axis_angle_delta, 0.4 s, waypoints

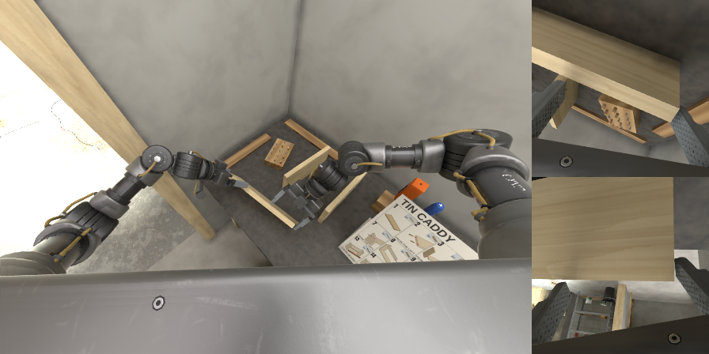R 363 -78 122, -26 60 -76, -72 -65 -27, 107. L 515 101 123, 25 -59 -77, 71 65 -27, 107. Base. Camera 118 -2 764, 53 -2 -85, -3 -100 0

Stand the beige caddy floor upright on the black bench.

right position: 3.1 -2.2 -0.1; rotation: 0.75 0.66 -0.07 9.7; gripper: 10.6
left position: 2.0 -2.4 -0.1; rotation: -0.64 0.49 -0.59 0.9; gripper: 10.6
base: 0.0 0.0 0.0
